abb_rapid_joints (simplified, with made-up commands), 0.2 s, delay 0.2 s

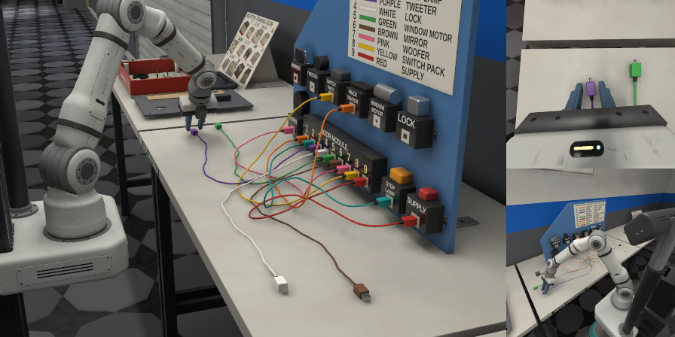R joints -38 26 104 43 40 -88, 459 429 30, -4 52 -85, 100 9 1, 30. Torso joints 365. Base. Camera 36 -1516 604, 29 90 -34, 95 -31 -1
MoveAbsJ [-37.5,25.7,104.3,42.6,40.0,-88.5], v10, fine, tool0;
g_MoveTo 29.8;
Set_torso [365.3];
Set_base [0.0,0.0,0.0];

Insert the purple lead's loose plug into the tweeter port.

MoveAbsJ [-37.5,26.9,104.9,44.0,38.7,-90.5], v30, fine, tool0;
